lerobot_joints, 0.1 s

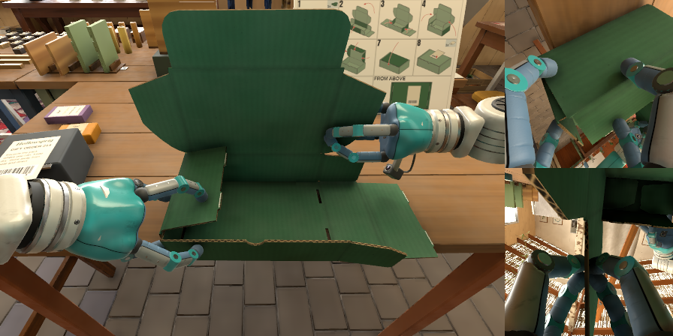R joints 21 30 -27 77 119 -57 -142, 473 -119 122, 18 97 -15, -76 23 61, 4, tips 0 -11 119, 5 0 120, 0 6 117, -11 0 117. L joints 6 33 -43 124 23 -58 -92, 353 98 65, 47 -52 -71, 81 57 12, 80, tips 0 47 123, 46 0 123, 0 -47 123, -46 0 123. Torso joints 533. Base. Head 0 42. Camera 159 0 334, 74 0 -67, 0 -100 0
{"right_j1.pos": 21.4, "right_j2.pos": 29.9, "right_j3.pos": -26.8, "right_j4.pos": 77.4, "right_j5.pos": 119.2, "right_j6.pos": -57.0, "right_j7.pos": -142.4, "right_grip.pos": 3, "right_thumb_x.pos": 0.0, "right_thumb_y.pos": -10.8, "right_thumb_z.pos": 119.4, "right_index_x.pos": 5.4, "right_index_y.pos": 0.0, "right_index_z.pos": 119.8, "right_middle_x.pos": 0.0, "right_middle_y.pos": 6.4, "right_middle_z.pos": 117.1, "right_ring_x.pos": -10.5, "right_ring_y.pos": 0.0, "right_ring_z.pos": 117.2, "left_j1.pos": 6.1, "left_j2.pos": 33.0, "left_j3.pos": -43.1, "left_j4.pos": 123.6, "left_j5.pos": 22.6, "left_j6.pos": -58.0, "left_j7.pos": -92.3, "left_grip.pos": 64, "left_thumb_x.pos": 0.0, "left_thumb_y.pos": 46.8, "left_thumb_z.pos": 123.4, "left_index_x.pos": 46.3, "left_index_y.pos": 0.0, "left_index_z.pos": 123.0, "left_middle_x.pos": 0.0, "left_middle_y.pos": -46.8, "left_middle_z.pos": 123.2, "left_ring_x.pos": -45.9, "left_ring_y.pos": 0.0, "left_ring_z.pos": 122.9, "t1.pos": 533.3, "forward.pos": 0.0, "left.pos": 0.0, "turn_left.pos": 0.0, "pan.pos": 0.0, "tilt.pos": 41.9}

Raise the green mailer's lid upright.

{"right_j1.pos": 21.4, "right_j2.pos": 29.9, "right_j3.pos": -26.9, "right_j4.pos": 77.5, "right_j5.pos": 119.1, "right_j6.pos": -57.0, "right_j7.pos": -142.5, "right_grip.pos": 0, "right_thumb_x.pos": 1.0, "right_thumb_y.pos": -0.8, "right_thumb_z.pos": 113.4, "right_index_x.pos": -17.6, "right_index_y.pos": 0.0, "right_index_z.pos": 100.8, "right_middle_x.pos": 0.0, "right_middle_y.pos": -8.4, "right_middle_z.pos": 106.2, "right_ring_x.pos": 3.3, "right_ring_y.pos": 0.0, "right_ring_z.pos": 109.4, "left_j1.pos": 7.3, "left_j2.pos": 31.3, "left_j3.pos": -42.7, "left_j4.pos": 122.6, "left_j5.pos": 22.1, "left_j6.pos": -60.8, "left_j7.pos": -90.4, "left_grip.pos": 64, "left_thumb_x.pos": 0.0, "left_thumb_y.pos": 46.7, "left_thumb_z.pos": 123.4, "left_index_x.pos": 46.5, "left_index_y.pos": 0.0, "left_index_z.pos": 122.8, "left_middle_x.pos": 0.0, "left_middle_y.pos": -47.2, "left_middle_z.pos": 122.9, "left_ring_x.pos": -44.6, "left_ring_y.pos": 0.0, "left_ring_z.pos": 123.5, "t1.pos": 533.3, "forward.pos": 0.1, "left.pos": 0.0, "turn_left.pos": 0.0, "pan.pos": 0.0, "tilt.pos": 41.9}
